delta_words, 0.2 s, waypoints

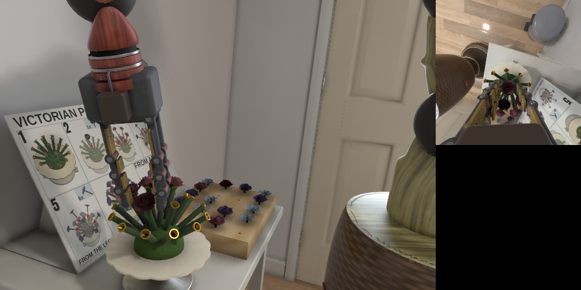R -96 202 480, 16 97 18, -99 15 5, 41. Base. Camera 390, 2 25 97, 100 -7 0

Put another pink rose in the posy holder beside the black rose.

R left 1 up 26 away 1 tipnear 1 B500500500
